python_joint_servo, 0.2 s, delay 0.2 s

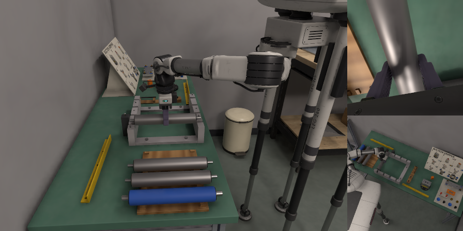R joints -54 105 93 118 78 81 -51, 669 -41 90, 0 0 -100, -20 -98 0, 42. Torso joints 595. Base. Camera 846 779 553, -22 -86 -47, -97 25 -1
arm.servo_j([-0.938, 1.828, 1.622, 2.059, 1.367, 1.406, -0.891])
arm.gripper.move(0.042)
torso.move(0.595)
base.move(0.000, 0.000, 0.000)

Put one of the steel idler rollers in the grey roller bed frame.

arm.servo_j([-0.927, 1.793, 1.686, 2.067, 1.428, 1.365, -0.906])
arm.gripper.move(0.032)
